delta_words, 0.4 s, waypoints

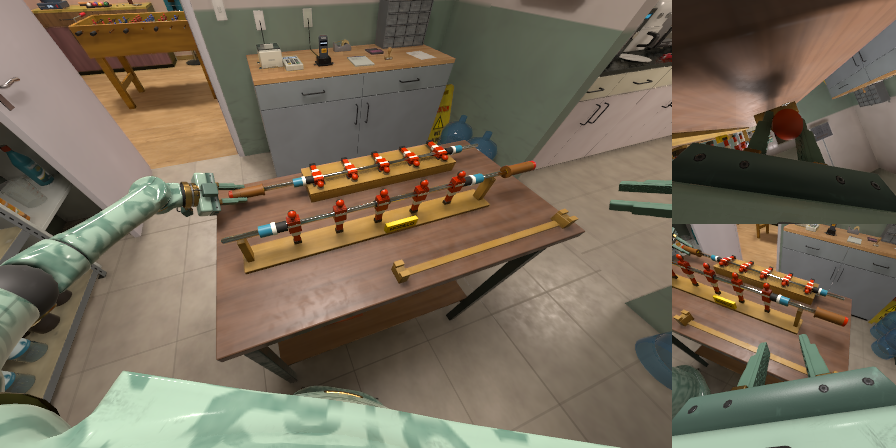R 559 297 319, -52 51 69, 65 -29 70, 42. L -289 470 509, 72 45 53, -27 -52 81, 31. Base. Head 7 50. Camera 522, 0 77 64, 100 0 0

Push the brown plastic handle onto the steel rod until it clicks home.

R right 3 down 2 away 1 tipaway 0 L right 5 up 1 away 2 tipaway 0 close 19 B500500500 E501500
